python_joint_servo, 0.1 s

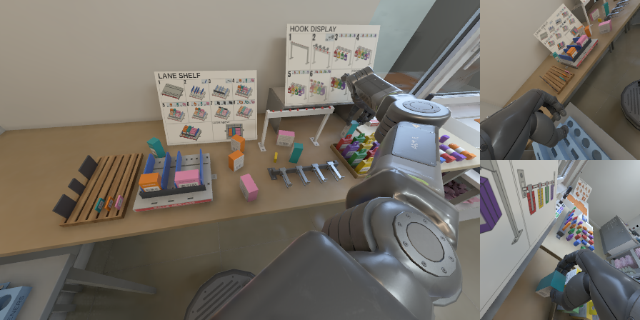R joints 105 79 -110 38 62 -79 81, 279 -858 95, 0 1 -100, -48 -88 -1, 30, tips 14 24 124, 24 69 125, 6 69 125, -10 42 56, -22 41 51. L joints 79 107 -58 119 122 -71 -31, 304 398 208, 0 0 -100, -70 71 0, 16, tips 14 -31 124, 24 -62 125, 6 -62 125, -10 -40 66, -22 -39 60. Torso joints 270. Base. Head -36 45. Camera 85 -49 509, 53 -41 -74, -58 -81 3
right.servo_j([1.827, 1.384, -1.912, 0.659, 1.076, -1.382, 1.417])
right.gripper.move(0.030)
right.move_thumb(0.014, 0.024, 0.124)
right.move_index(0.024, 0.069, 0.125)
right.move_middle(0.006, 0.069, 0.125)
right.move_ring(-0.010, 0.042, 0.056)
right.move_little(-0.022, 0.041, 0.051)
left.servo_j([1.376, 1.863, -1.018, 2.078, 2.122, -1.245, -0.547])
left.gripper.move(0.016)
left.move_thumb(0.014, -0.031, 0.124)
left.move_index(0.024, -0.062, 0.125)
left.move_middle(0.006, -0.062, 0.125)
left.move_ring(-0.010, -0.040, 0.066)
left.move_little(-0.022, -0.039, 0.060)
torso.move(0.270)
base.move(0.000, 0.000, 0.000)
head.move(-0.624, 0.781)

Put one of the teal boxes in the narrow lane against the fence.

right.servo_j([1.955, 1.398, -1.903, 0.691, 0.988, -1.466, 1.366])
right.gripper.move(0.015)
right.move_thumb(0.015, 0.037, 0.121)
right.move_index(0.023, 0.063, 0.123)
right.move_middle(0.006, 0.063, 0.123)
right.move_little(-0.021, 0.041, 0.051)
left.servo_j([1.375, 1.863, -1.016, 2.078, 2.123, -1.245, -0.548])
left.move_thumb(0.015, -0.032, 0.124)
left.move_ring(-0.010, -0.040, 0.065)
left.move_little(-0.021, -0.039, 0.060)
